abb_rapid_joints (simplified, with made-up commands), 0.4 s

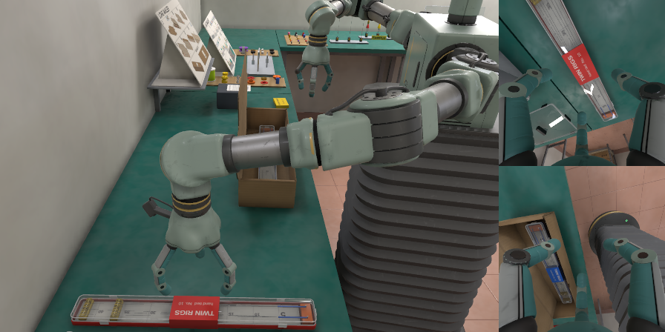R joints 108 64 -104 134 -116 104 66, 355 -283 990, 0 -1 -100, -86 50 0, 74, tips 0 -45 147, 39 23 147, -39 22 146. L joints 100 61 -117 62 -104 91 -107, 512 561 917, -1 -1 -100, 21 -98 1, 99, tips 0 58 147, 50 -29 147, -50 -29 147. Torso joints 369. Base. Camera 341 1043 1436, 15 -85 -50, -98 -18 2
T_ROB_R: MoveAbsJ [108.0,63.6,-104.4,133.6,-115.9,104.0,66.5], v10, fine, tool0;
T_ROB_R: g_MoveTo 73.9;
T_ROB_R: Set_thumb [0.0,-44.7,146.6];
T_ROB_R: Set_index [39.1,22.6,146.7];
T_ROB_R: Set_middle [-39.1,22.2,146.3];
T_ROB_L: MoveAbsJ [100.0,61.3,-116.8,61.9,-103.5,91.5,-107.4], v10, fine, tool0;
T_ROB_L: g_MoveTo 99.1;
T_ROB_L: Set_thumb [0.0,57.7,146.7];
T_ROB_L: Set_index [49.8,-28.6,146.7];
T_ROB_L: Set_middle [-49.8,-28.6,146.7];
Set_torso [369.0];
Set_base [0.0,0.0,0.0];

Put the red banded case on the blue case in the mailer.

T_ROB_R: g_MoveTo 74.1;
T_ROB_R: Set_index [39.0,22.6,146.7];
T_ROB_R: Set_middle [-39.1,22.0,146.4];
T_ROB_L: MoveAbsJ [99.4,60.5,-116.6,59.7,-103.1,91.1,-110.1], v30, fine, tool0;
T_ROB_L: g_MoveTo 99.8;
T_ROB_L: Set_thumb [0.0,57.5,146.7];
T_ROB_L: Set_index [50.1,-28.8,146.7];
T_ROB_L: Set_middle [-50.1,-28.8,146.6];
Set_base [0.0,0.1,0.0];
